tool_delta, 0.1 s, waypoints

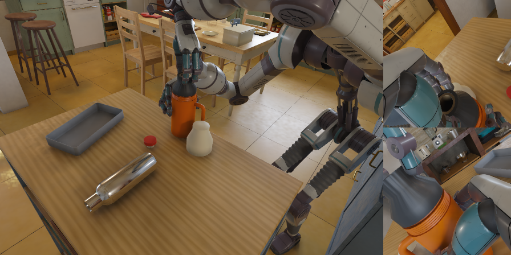R -5 468 760, 35 40 -84, -92 0 -38, 87, tips 21 8 154, 30 118 157, 6 113 155. L -5 335 752, 0 100 0, -42 0 91, 48, tips 22 -21 153, 35 -89 155, 9 -92 155. Base. Camera 581, 3 60 80, 100 -5 0

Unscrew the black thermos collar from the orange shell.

R500501501500500500486t502536496i500489502m500485499 L500500500500500538513t500507500i499491500m500493500 B500500500
